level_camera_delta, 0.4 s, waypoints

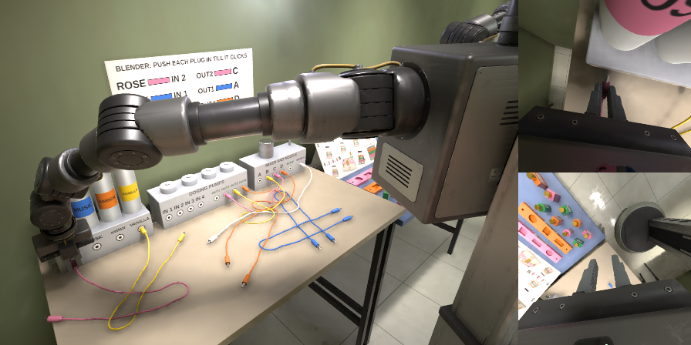R 527 341 884, 0 100 0, 22 0 -98, 26. L -483 542 582, -18 96 22, 77 0 63, 12. Camera 590, -1 45 89, 100 2 0

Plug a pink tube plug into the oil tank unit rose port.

R500500501500500500500 L498500504499500500488
